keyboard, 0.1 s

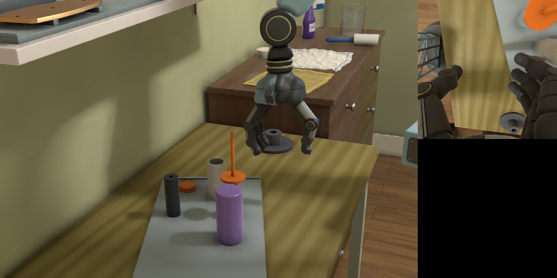R 157 511 1145, 4 99 -11, -91 8 41, 89, tips 0 -58 176, 30 55 178, 0 55 178, -30 55 178. Camera 675, -1 39 92, 100 4 0

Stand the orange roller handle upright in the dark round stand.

> a8 r1 s4 k1 e4 j2
